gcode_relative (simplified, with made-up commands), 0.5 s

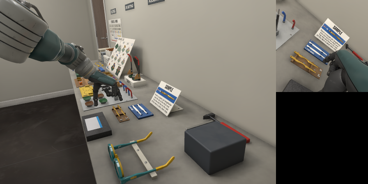R 449 -221 89, -1 0 -100, 96 -28 0, 60, tips 15 -4 124, 15 100 125, 6 43 74, -10 40 67, -21 39 60. Base. Camera 130 -868 382, 55 76 -35, 79 -61 -7

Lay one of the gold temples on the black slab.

G91 G1 X24.8 Y1.0 Z-36.0 A0.0 B0.0 C0.5 S29.1
M100 (thumb) 1.4 17.0 -17.9
M100 (index) 0.9 -19.9 -18.0
